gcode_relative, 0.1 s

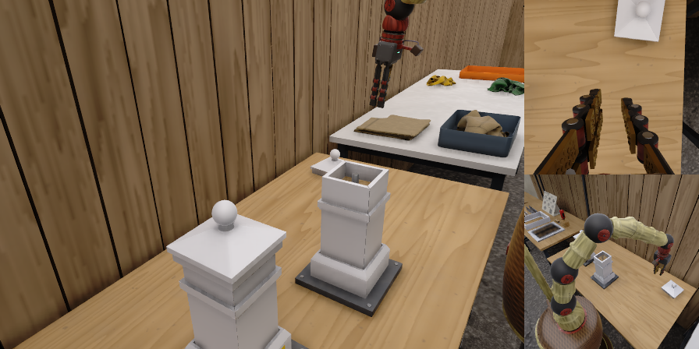R 665 -95 1080, 12 2 -99, 19 -98 1, 24. Base. Camera 20 979 1388, 69 -59 -42, -67 -74 -5

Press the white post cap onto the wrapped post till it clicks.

M100 (base) 4.7 -24.3 0.0
